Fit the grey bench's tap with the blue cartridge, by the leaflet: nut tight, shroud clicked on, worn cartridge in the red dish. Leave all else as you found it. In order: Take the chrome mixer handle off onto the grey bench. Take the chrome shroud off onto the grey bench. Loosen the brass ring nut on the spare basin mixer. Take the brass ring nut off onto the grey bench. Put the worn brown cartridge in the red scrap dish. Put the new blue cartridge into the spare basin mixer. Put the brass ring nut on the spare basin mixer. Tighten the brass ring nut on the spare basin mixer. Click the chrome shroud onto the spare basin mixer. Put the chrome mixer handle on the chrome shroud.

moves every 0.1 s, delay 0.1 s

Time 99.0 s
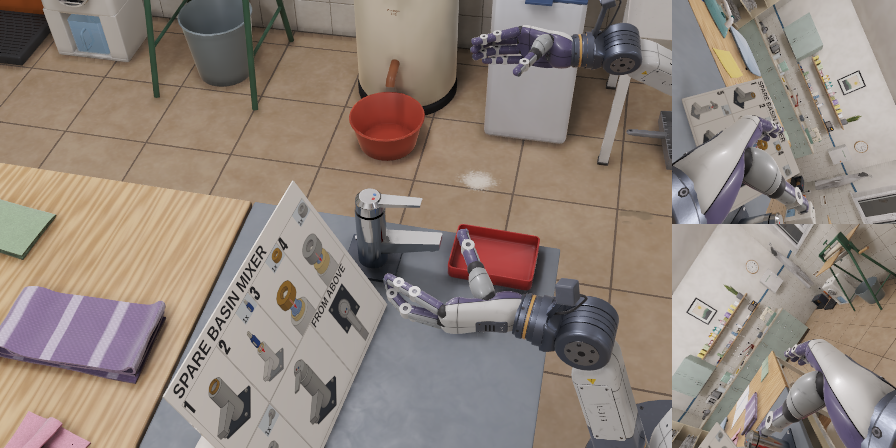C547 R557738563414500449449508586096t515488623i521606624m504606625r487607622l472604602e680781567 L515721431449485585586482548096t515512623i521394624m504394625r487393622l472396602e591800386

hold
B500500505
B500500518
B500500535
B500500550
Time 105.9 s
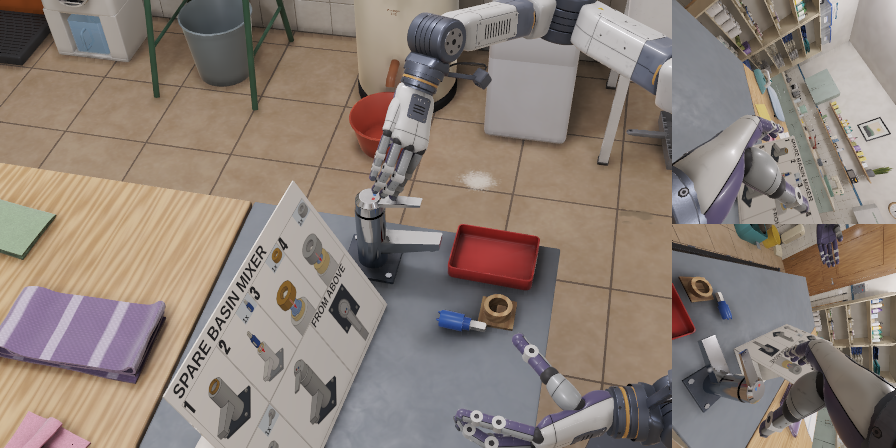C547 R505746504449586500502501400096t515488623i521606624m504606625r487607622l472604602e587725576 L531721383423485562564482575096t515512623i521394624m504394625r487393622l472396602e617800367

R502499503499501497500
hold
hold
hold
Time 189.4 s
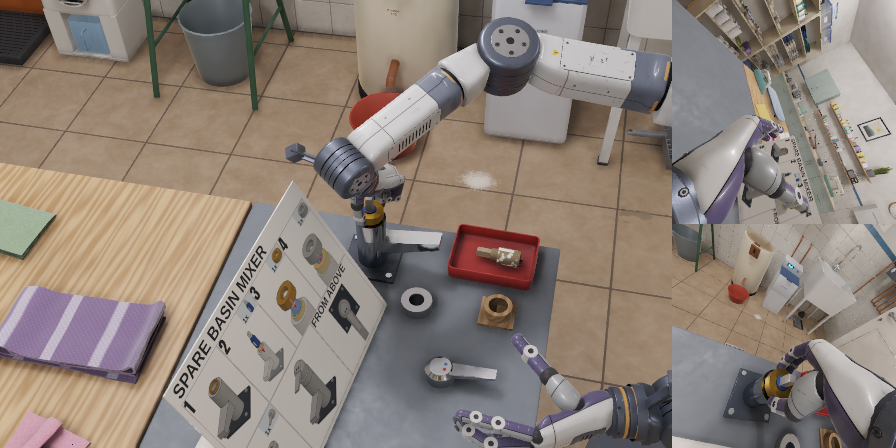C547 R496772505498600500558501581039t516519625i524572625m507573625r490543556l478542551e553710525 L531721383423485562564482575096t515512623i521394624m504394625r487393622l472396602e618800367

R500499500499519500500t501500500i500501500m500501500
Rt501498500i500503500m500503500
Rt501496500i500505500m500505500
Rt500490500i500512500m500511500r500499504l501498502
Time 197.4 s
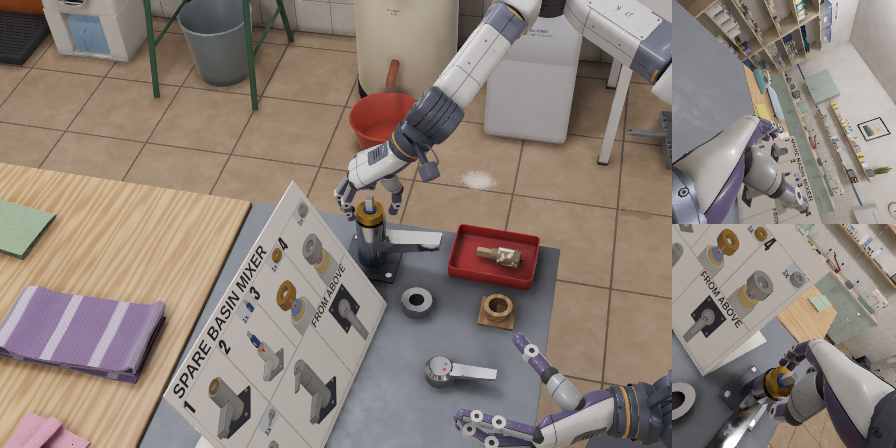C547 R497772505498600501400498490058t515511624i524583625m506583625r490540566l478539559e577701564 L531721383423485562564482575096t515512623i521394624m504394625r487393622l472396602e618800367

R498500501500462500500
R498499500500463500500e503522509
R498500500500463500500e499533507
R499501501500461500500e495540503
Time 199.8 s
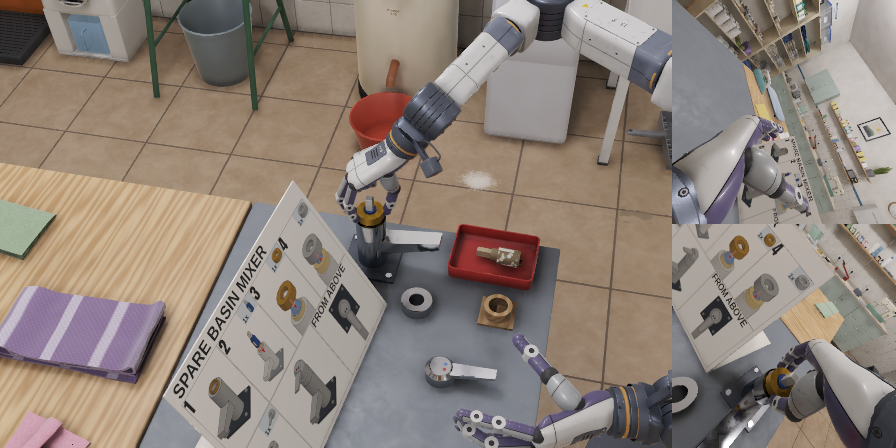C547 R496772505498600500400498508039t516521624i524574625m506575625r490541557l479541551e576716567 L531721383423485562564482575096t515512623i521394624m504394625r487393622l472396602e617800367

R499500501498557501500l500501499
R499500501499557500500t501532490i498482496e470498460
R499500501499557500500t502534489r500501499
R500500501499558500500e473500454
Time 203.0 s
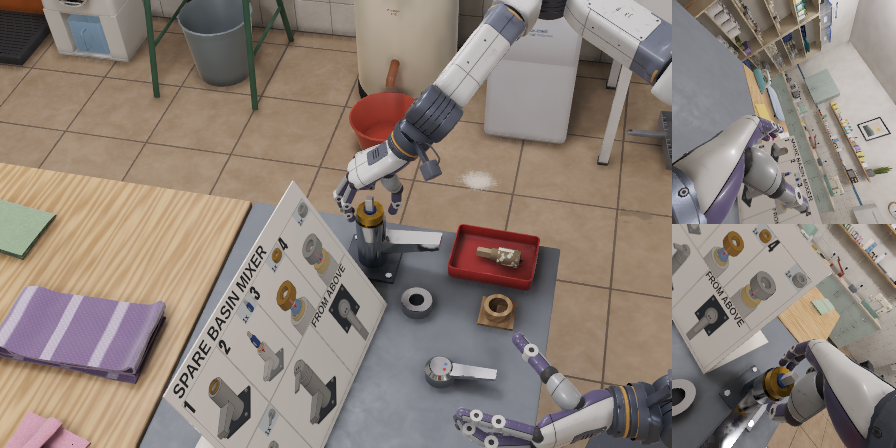C547 R497772505497600501401498486058t515511624i524583625m507583625r490540566l479539559e577703565 L531721384423485562564482575096t515512623i521394624m504394625r487393622l472396602e618800367

R498499500500462500500
R498500501500463500500
R498500501500463500500e497526503
R499500500501460500500e492536499
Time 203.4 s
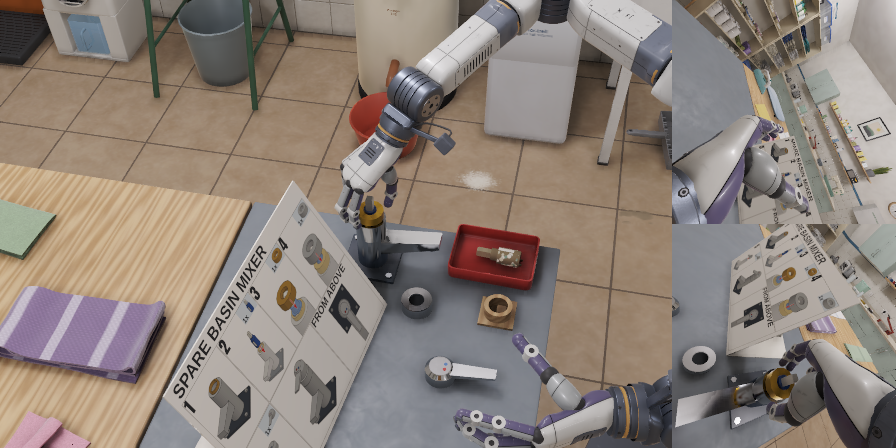C547 R496772505498600500421498439058t515511624i524583625m507583625r490540566l479539559e580708569 L531721383423485562564482575096t515512623i521394624m504394625r487393622l472396602e618800367

R500501500501457500500e489541494
R500501500501453500500
R500501501501448500500
R499499499501451501500t500510500i500491500m500491500
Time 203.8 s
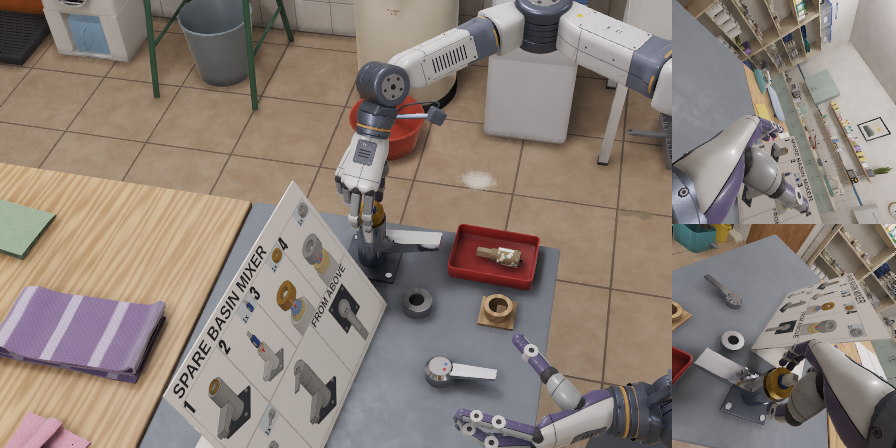C547 R496772505498600500469500405058t515511624i524583625m507583625r490540566l479539559e575721567 L531721384423485562564482575096t515512623i521394624m504394625r487393622l472396602e617800367

R500500499500467500500t500513500i500488500m500488500
R500500500501485500500i500488500m500488500
R500500501501498500500i499498499m500498499
R500500501501512500500t501522495i499492498m499492497r500500498l501501498
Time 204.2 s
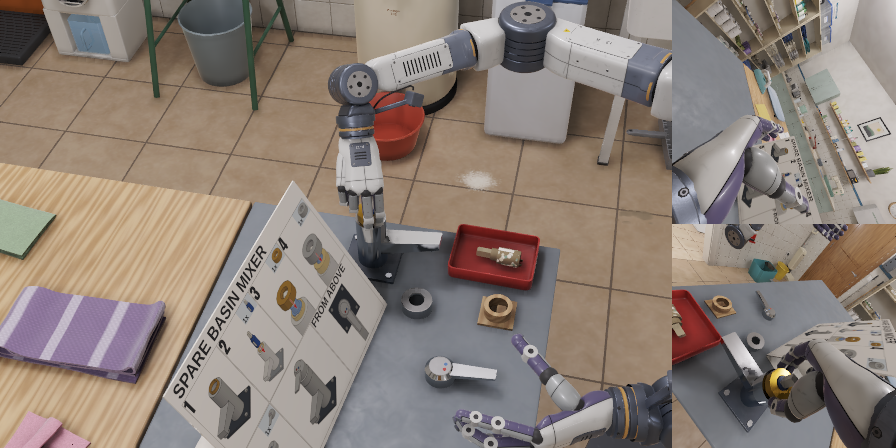C547 R496772505497600499508500400042t515518624i524574626m507574626r490540566l479539559e567725558 L531721383423485562564482575096t515512623i521394624m504394625r487393622l472396602e617800367

R500501501500532500500t503538487i498484495m499484493r500500497
R500500500499546500500t505542484i498480495m499481493l501501497e527493532
R500499500498549501500t505543483i497476494m500478492r500500497e527484529
R500499500498547501500r500500497l500500498
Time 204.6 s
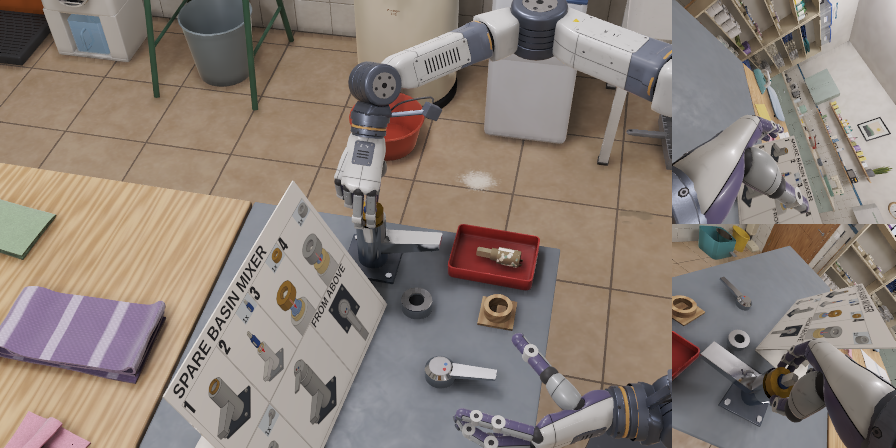C547 R496772505498600501464500407039t515521624i524575625m506574624r490540563l479540557e573723565 L531721384423485562564482575096t515512623i521394624m504394625r487393622l472396602e618800367

R500499500498543500500l500500498
R500500500498542500500t506541483r500500497l500500498
R500500500498542500500t506540485i497478494m499479493l500501498e504482502
R500500500498542500500t506538486i497479494m499480493r500501497l500501498
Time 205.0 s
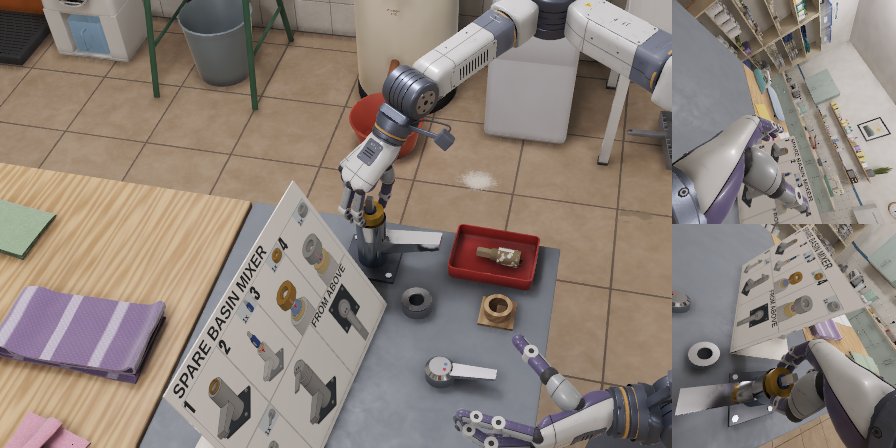C547 R496772505498600500418498443039t514521624i524574625m507574625r490540560l479540554e580717571 L531721383423485562564482575096t515512623i521394624m504394625r487393622l472396602e618800367

R500500500499542500500t505536487i497480495m499481494l500501498e494485492
R500500500499544500500t505533488i497481495m499482494r500501498l500501498
R500500500499549500500t505533489
R499500500498555501500t505532489i498482495m499483494r499501499l500501499
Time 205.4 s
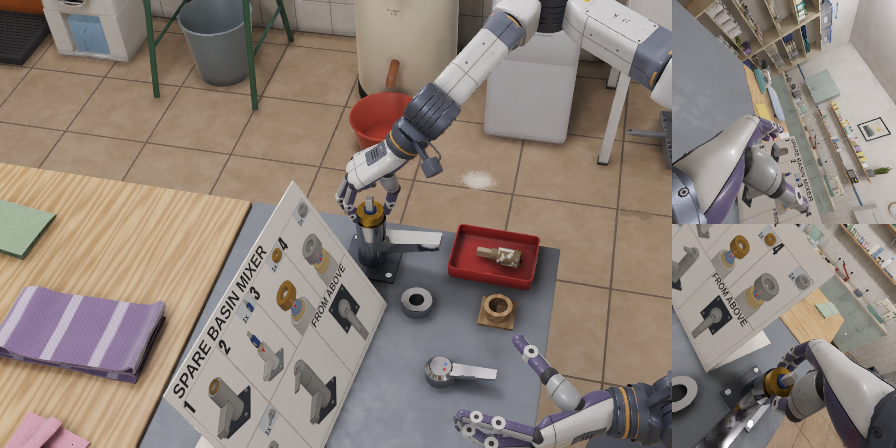C547 R496772505498600500400498498039t515521624i524575625m507575625r490541557l478541552e578712568 L531721383423485562564482575096t515512623i521394624m504394625r487393622l472396602e617800367

R499500500498557501500t504534488i498481495m499482494e471494464
R499500500499558500500r499501499
R499500501499558500500t504536487i497480495r500501499e471497455
R499500501499558500500
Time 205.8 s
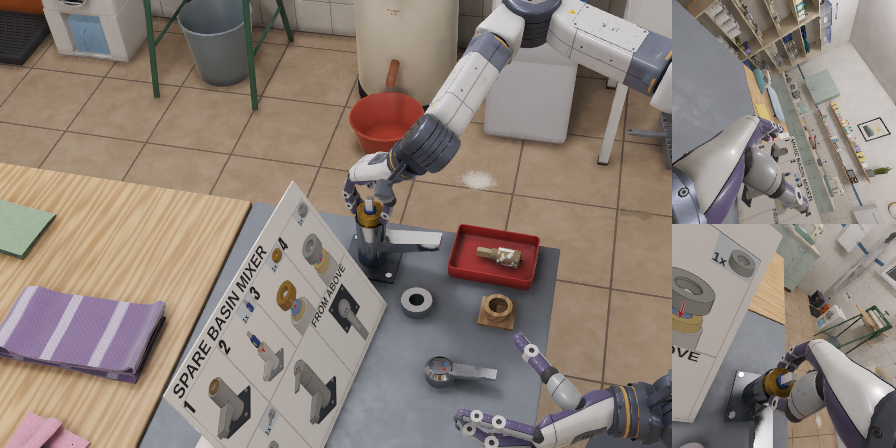C547 R496772505497600499427499568039t516520624i524574625m506574625r490542556l478542551e567710556 L531721383423485562564482575096t515512623i521394624m504394625r487393622l472396602e618800367

R499500501499557500500e477504455
R500501501499558499500e480496452
R500501501499558499500e485485450
R500500501498558499500e488486452
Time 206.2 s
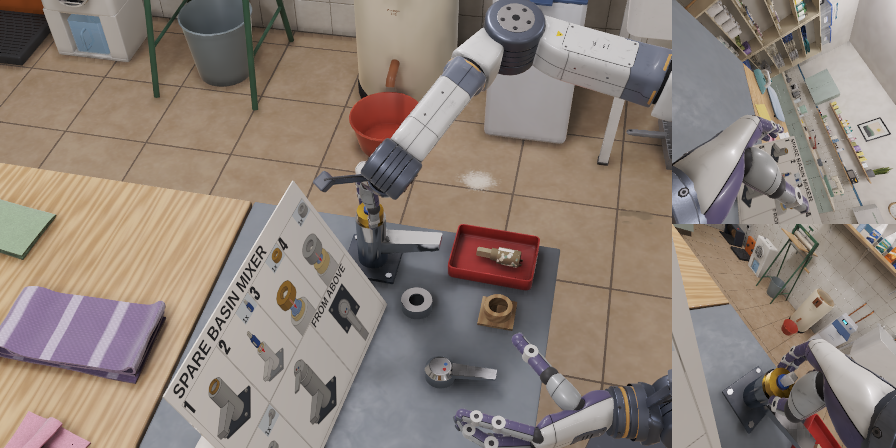C547 R496772505497600500496500600039t516520624i524574625m506573625r490542556l478542551e557710538 L531721383423485562564482575096t515512623i521394624m504394625r487393622l472396602e617800367

R500500502498558500500e490498459
R500500502498552500500t502526493i499488497m500489497e492504466
R500500501498533500500t501506499i500497499m500497499
R500500501499515500500t501499500i500502500m500502500
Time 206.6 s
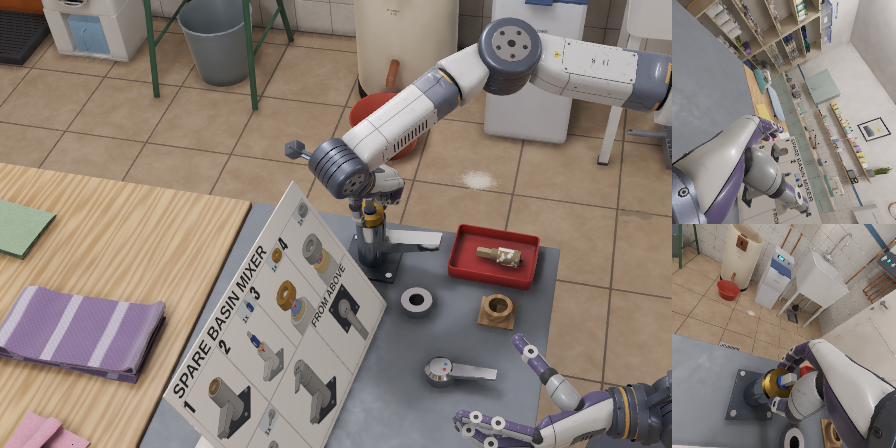C547 R496772505497600501563501577039t515519624i524573625m506573625r490542556l478542551e553708522 L531721383423485562564482575096t515512623i521394624m504394625r487393622l472396602e618800367

Rt501497500i500504500m500504500
Rt501493499i500507500m500507500r500500501l500500501
Rt501491499i500509500m500510500r500500503l501498503
Rt501493500i500506500m500506500r500499504l501497504
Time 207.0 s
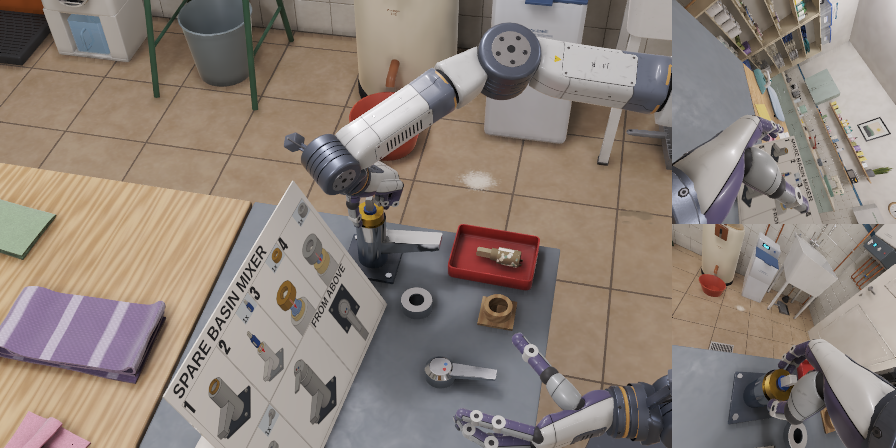C547 R496772505497600501569502573051t515513624i524579625m506578625r490542557l478542552e552709520 L531721383423485562564482575096t515512623i521394624m504394625r487393622l472396602e618800367

R500500500499499500500t500498500r500498507l500499504
R500500500500484500500t500502501m500500501l500499502
R500500500501463500500r500500504l500500502
R500500500502448500500r500500502e510477525
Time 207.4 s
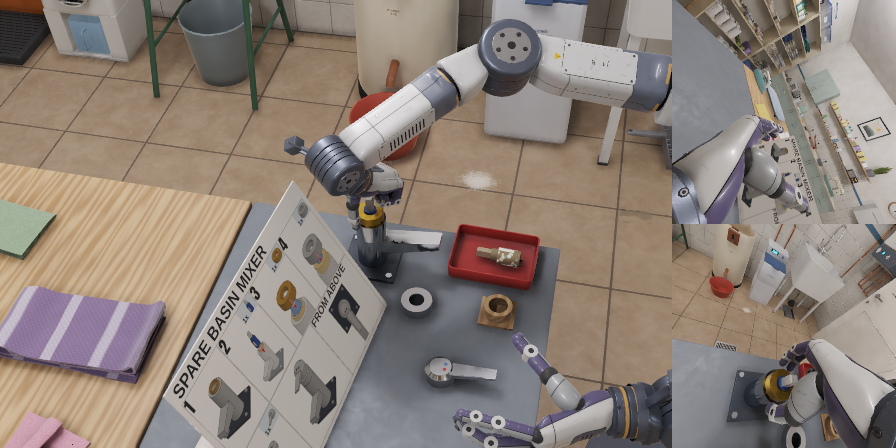C547 R496772505497600500558502581059t515510624i524583625m506583625r490540564l478540556e552708521 L531721383423485562564482575096t515512623i521394624m504394625r487393622l472396602e618800367

R501499500502442500500r500500502l500500503
R501499500502442500500l500500502e515477533
R501500500501442500500
R501501500501442499500l501500501
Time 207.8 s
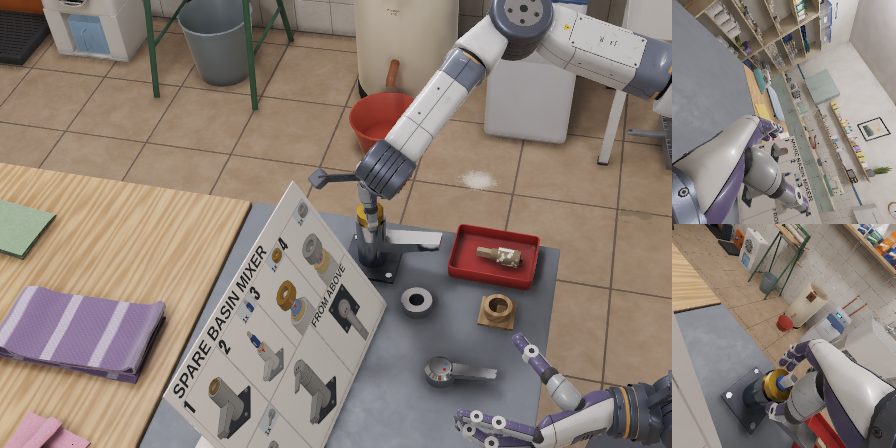C547 R496772505497600500484499599058t515511625i524583625m506583626r490540566l478539558e557699532 L531721383423485562564482575096t515512623i521394624m504394625r487393622l472396602e618800367

R501500500501442500500e522501549
R500500500502443500500
R500500500501443501500
R500500500501442500500
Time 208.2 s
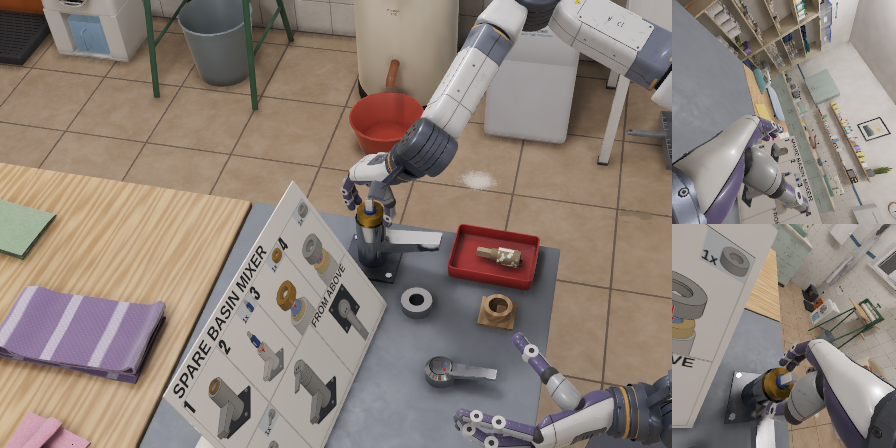C547 R496772505498600501418498558058t515511625i524583625m506583626r490540566l479539559e566698550 L531721383423485562564482575096t515512623i521394624m504394625r487393622l472396602e618800367

R500500500501443500500e528508539
R499499501501449501500
R499499501500457500500
R499500501500461500500
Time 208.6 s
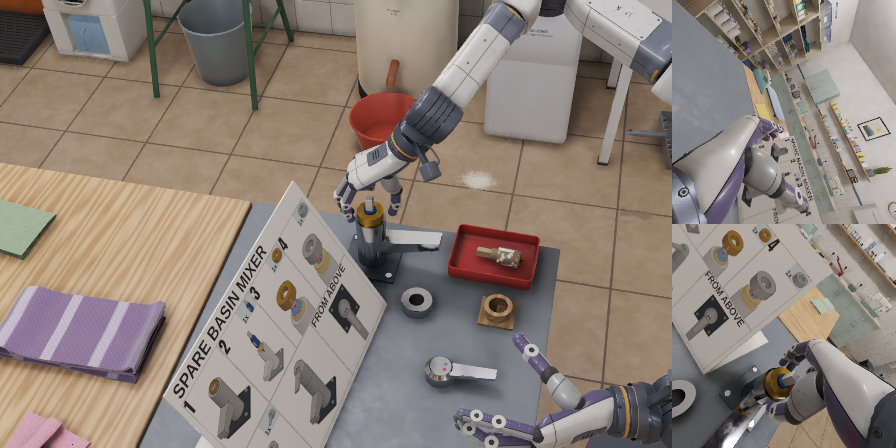C547 R497772505497600501401498487058t515511625i524583625m506583626r490540566l479539559e577701564 L531721384423485562564482575096t515512623i521394624m504394625r487393622l472396602e618800367

R499500501500463500500
R498500501500464500500e502521508
R498500500500464500500e498532506
R499501500500462500500e494539502
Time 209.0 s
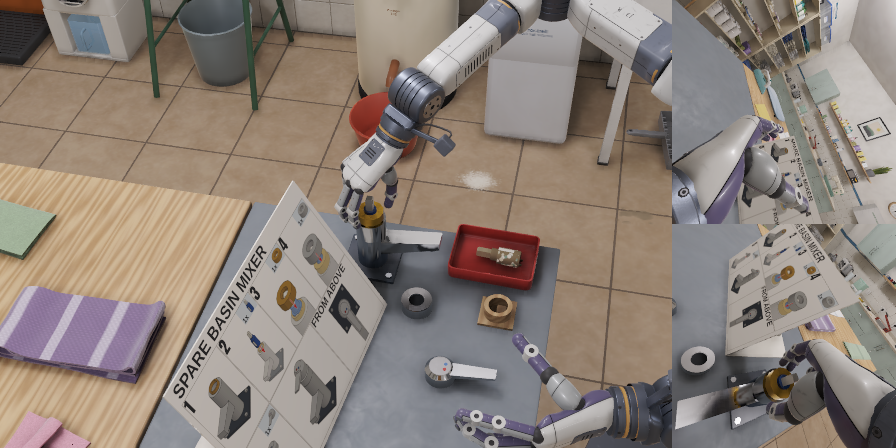C547 R496772505498600500419498441058t515511625i524583625m506583626r490540566l479539559e580706569 L531721383423485562564482575096t515512623i521394624m504394625r487393622l472396602e618800367

R500501500501458500500e489542495
R500500500501455500500e483536486
R500500500501449500500
R499500500501446501500
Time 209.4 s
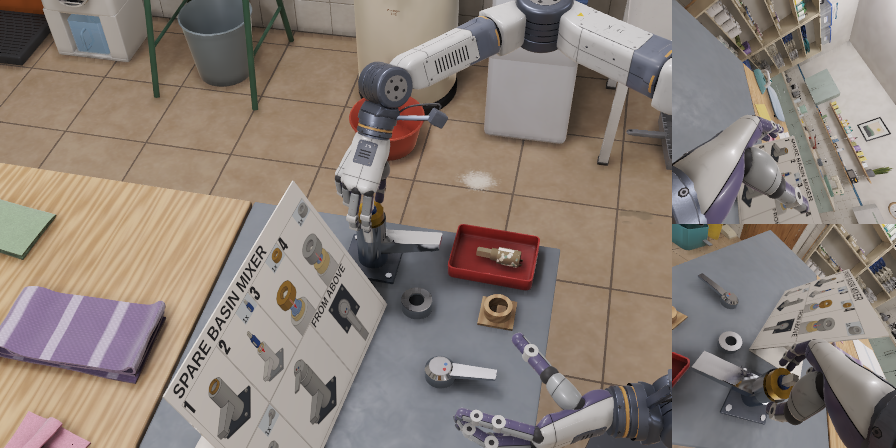C547 R496772505498600500465499406058t515511625i524583625m506583626r490540566l479539559e576721567 L531721384423485562564482575096t515512623i521394624m504394625r487393622l472396602e618800367

R500500499501460501500
R500500499501480500500
hold
Rt500503500i500496500m500496500
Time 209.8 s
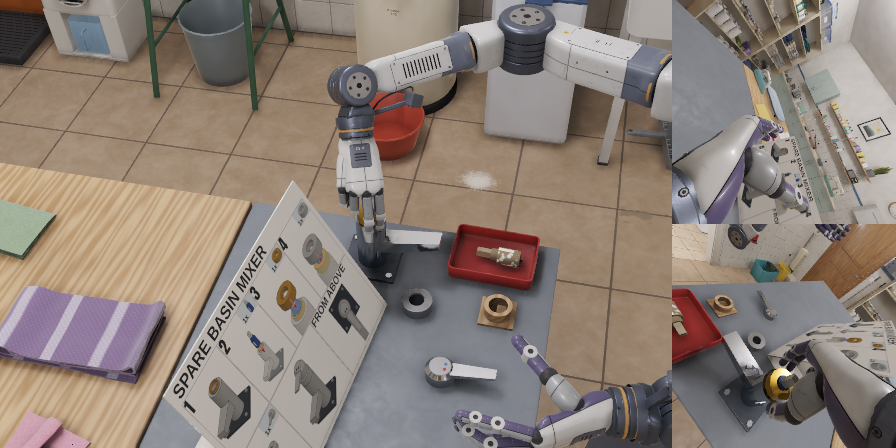C547 R496772505497600500509500400058t515511625i524583625m506583626r490540566l479539559e567725557 L531721383423485562564482575096t515512623i521394624m504394625r487393622l472396602e617800367

Rt500512500i500488500m500488500
Ri500488500m500488500
Rt500510500i500493500m500494500
Rt500503499i500499500m500497499
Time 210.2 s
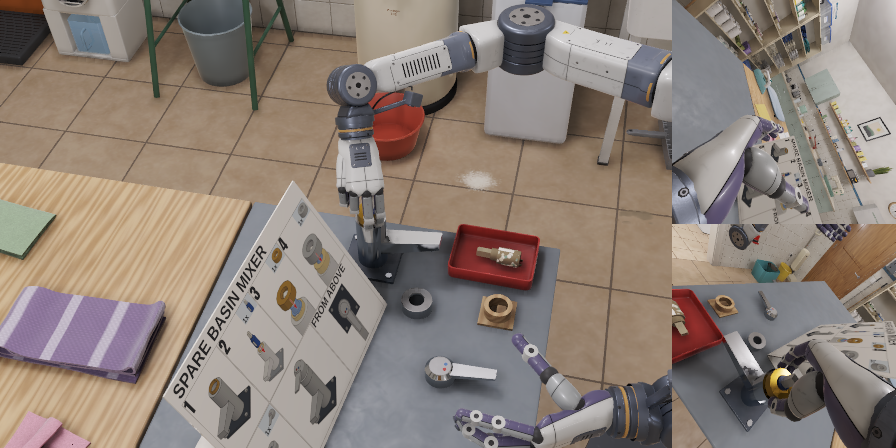C547 R496772505497600500509500400042t515518625i524574625m506574626r490540566l479539559e567725557 L531721383423485562564482575096t515512623i521394624m504394625r487393622l472396602e617800367

Rt501521495i499491498m500490496r500500498l500500499
Rt503537488i498483496m500481493r500500497l500500497
Rt504543483i497478494m500478491
R500499500500502500500r500500497
R500500500499519500500t504543482i497477493m499476491r500500497l501501498
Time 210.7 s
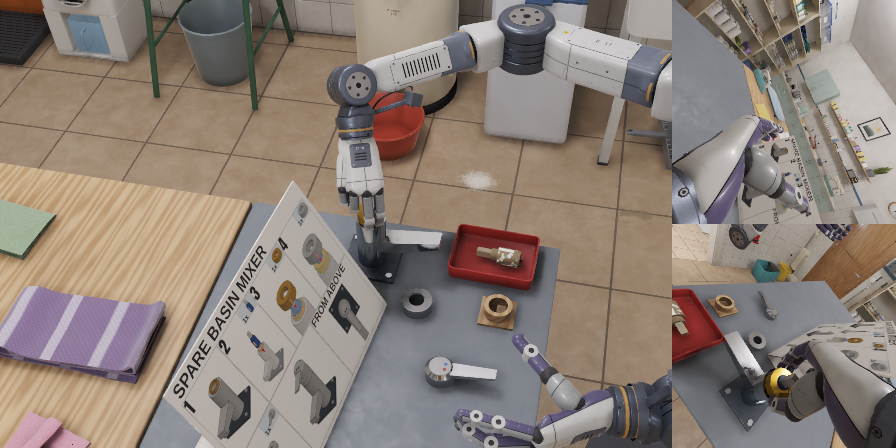C547 R496772505497600500509500400039t516520624i524573625m507574625r490540563l479539557e567725557 L531721383423485562564482575096t515512623i521394624m504394625r487393622l472396602e617800367

R500500500499540500500l501501498e524493531
R500500500499549500500t503541484i498478494m499477492r500500497l501501498
R500500500498549501500t503538486i498480494m499478492l500500498e525485527
R499500500498546501500t502534488i498482495m499480493r500501497l500500498
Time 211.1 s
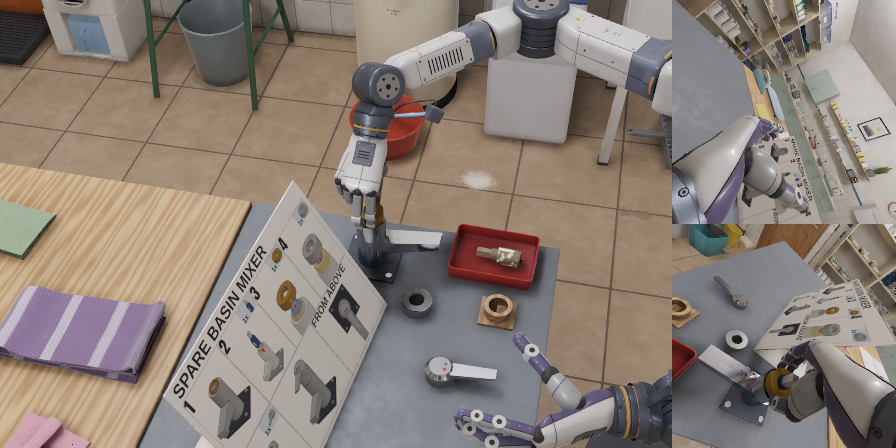C547 R496772505498600501460500408038t516521624i525573625m506574625r490540560l479540554e574723565 L531721384423485562564482575096t515512623i521394624m504394625r487393622l472396602e618800367

R500500500498543500500t502530490i497484496m499482494l500500498
R500500500498542500500t502527492i497485497m500483495r500501498e508484506
R500500501498542500500t502526493i498486497m500484495l500501499
R500500501498542500500t502529491i498484496m500482494r499501499l500501499e498484496
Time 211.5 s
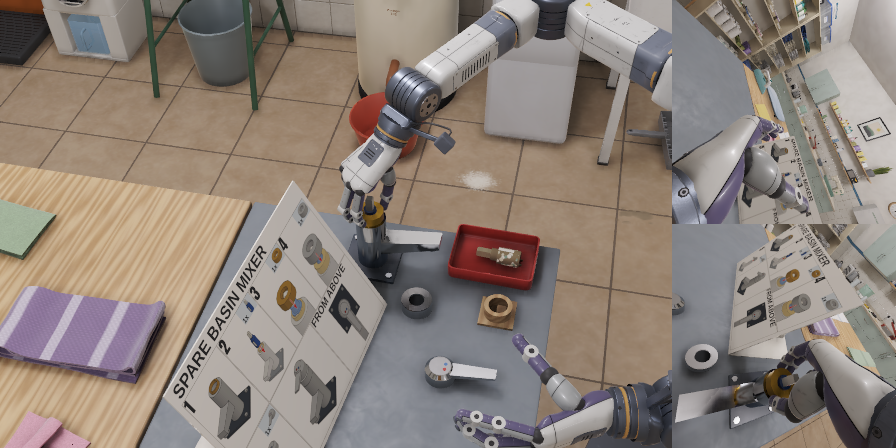C547 R496772505498600500415498447039t515520624i524573625m506574626r490541557l479541552e580717571 L531721383423485562564482575096t515512623i521394624m504394625r487393622l472396602e618800367

R500500501499544500500t502531491i498483496
R500500501499548500500m500481493
R500500501499554500500t503534489i497481495m499479493r500501499
R500500501498559500500t503535488m499479492e472494467
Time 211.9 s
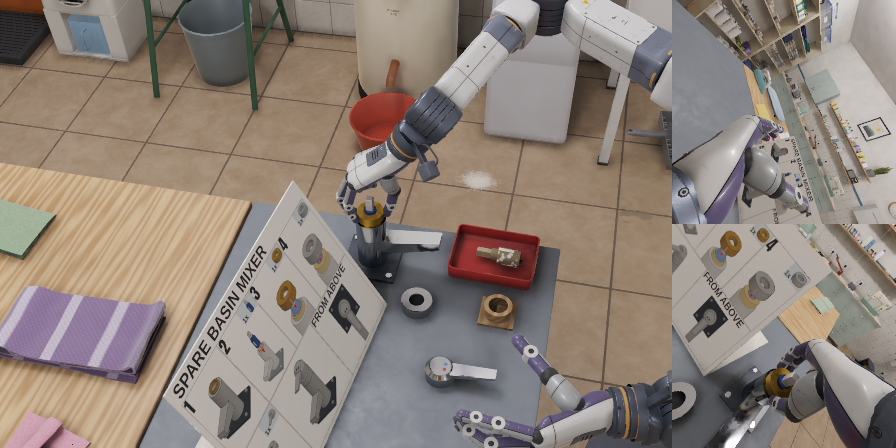C547 R496772505498600500400498505039t515520624i525573625m507574626r490542557l478541551e577713568 L531721383423485562564482575096t515512623i521394624m504394625r487393622l472396602e617800367

R500500501498560500500r500501499
R500500501499559500500
R500500501499560500500e471501453
R500500501499560500500
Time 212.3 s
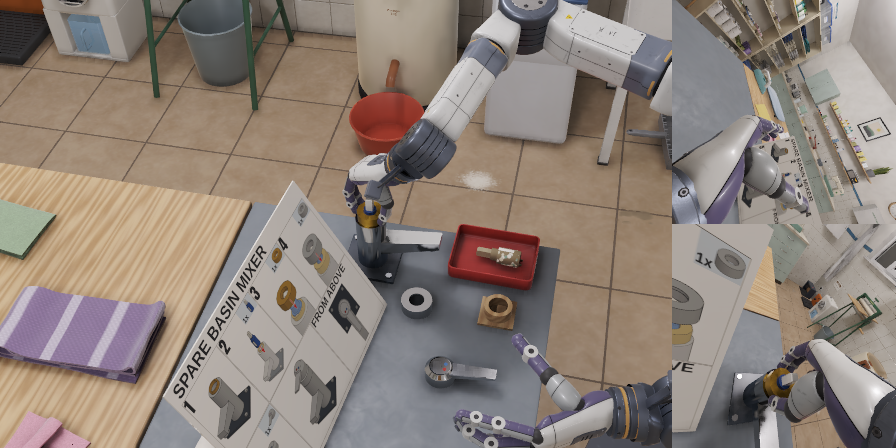C547 R496772505497600499435499576039t516520624i524573625m506574625r490543556l478542551e565712554 L531721383423485562564482575096t515512623i521394624m504394625r487393622l472396602e618800367

R501500501499559499500e479497453
R501501501499559499500m500481494e483486450
R501500501499559499500t502534489i498483495m500482494e487480449
R501500501500545500500
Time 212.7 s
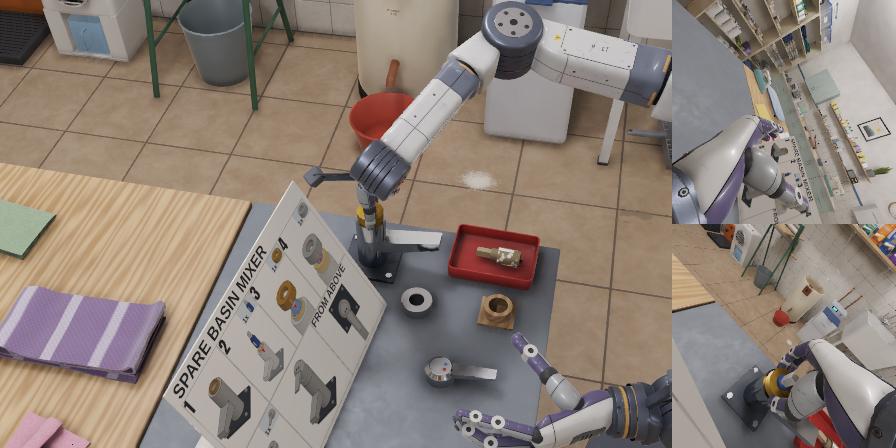C547 R496773505497600499510501599039t515519624i524572625m507574625r490543556l478542551e556710535 L531721383423485562564482575096t515512623i521394624m504394625r487393622l472396602e618800367

R502500500500524500500
Rt509532491i497486497
Rt511531491i497487497m498482494
Rt511530491
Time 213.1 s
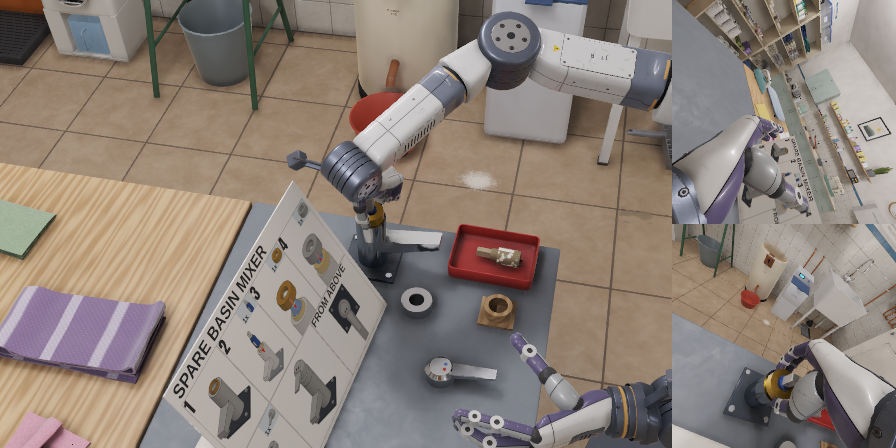C547 R496773505497600500540501592039t511519624i525571625m508574625r490543556l478542551e553708526 L530721384423485562564482575096t515512623i521394624m504394625r487393622l472396602e618800367

R502500500499502500500t510529492i497488497m498484495
R502500500499510500500e499498494
R502500500499516500500t510529492m498483495e498497488
R502500499499513500500t510530492
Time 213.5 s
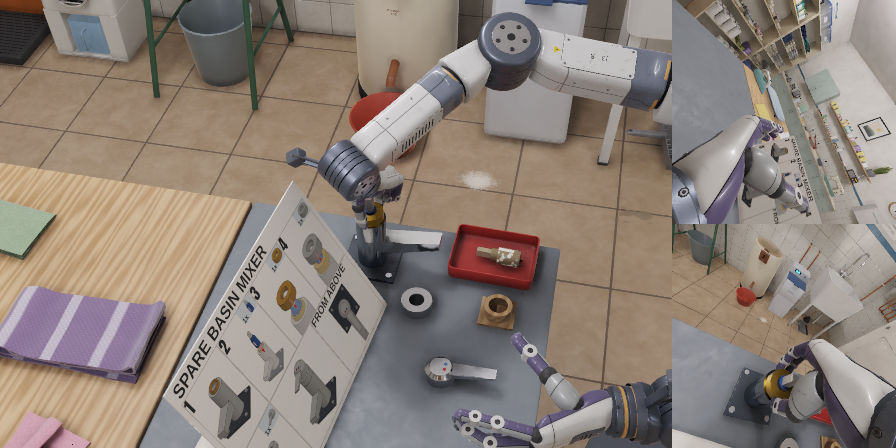C547 R496773505497600500547501588039t512519624i525571625m507574625r490543556l478542551e553708525 L531721384423485562564482575096t515512623i521394624m504394625r487393622l472396602e618800367

hold
hold
Rt512530492i496487497m499484495
Rt511528493m499485496
Rt506514498i498494499m500493498
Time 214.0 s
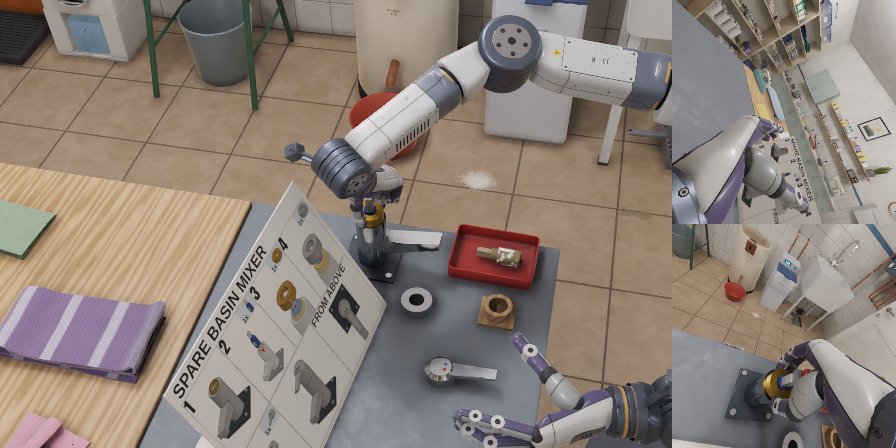C547 R496772505497600500554501584039t513519624i526572625m506573626r490543556l478542551e553707523 L531721384423485562564482575096t515512623i521394624m504394625r487393622l472396602e617800367

R502499500t499500500i501500500m501500500
Rt500498500i500502500m500502500
Rt500496500i500504500m500505500
R500496500t501490500i499511500m500512500r500499502l500499502
R499490500t502489500i498513500r500499504l501497503
